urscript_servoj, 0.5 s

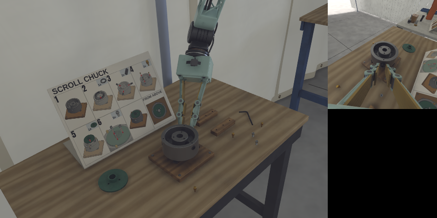R joints 84 52 106 51 56 24, 322 -634 951, 61 35 -71, 50 -86 0, 24. Torso joints 223. Camera 922 -4 1597, -52 -65 -56, -75 66 -8
servoj([1.4576, 0.9157, 1.8456, 0.8860, 0.9845, 0.4206])
rq_move(221)
set_torso([0.223])

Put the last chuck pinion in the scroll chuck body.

servoj([1.4677, 0.9181, 1.8381, 0.8757, 0.9914, 0.4221])
rq_move(224)
